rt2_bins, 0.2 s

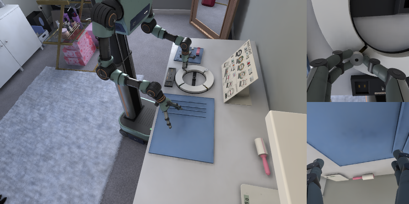R 470 -290 137, 55 0 -83, 0 100 0, 126, tips 0 -75 146, 12 74 147, -12 74 147. L 322 262 46, 0 1 -100, 16 -99 -1, 15, tips 0 16 146, 12 -17 147, -12 -15 146. Base. Camera 736 -923 1121, -35 54 -77, 89 46 -8

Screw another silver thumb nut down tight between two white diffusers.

0 128 128 128 128 128 128 0 128 128 128 128 128 128 128 128 128 128 128 128 127 129 39 254 128 127 127 128 129 127 128 129 127 128 128 128
